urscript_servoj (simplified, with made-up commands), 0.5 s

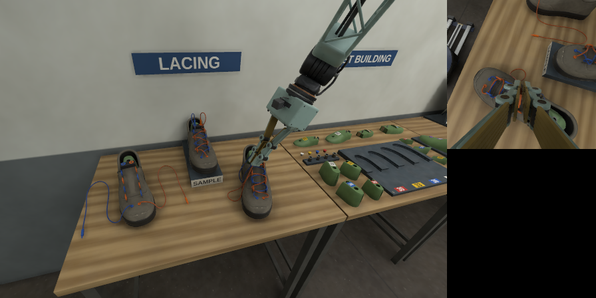R joints 18 42 98 32 52 -139, 807 -105 163, 3 43 -90, 99 13 9, 5. Torso joints 162. Camera 305 176 585, 79 -25 -56, -28 -96 3
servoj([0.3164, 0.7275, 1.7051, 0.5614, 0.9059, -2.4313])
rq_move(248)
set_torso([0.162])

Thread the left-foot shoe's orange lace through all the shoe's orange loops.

servoj([0.3062, 0.7262, 1.7190, 0.4892, 0.8222, -2.3836])
rq_move(255)
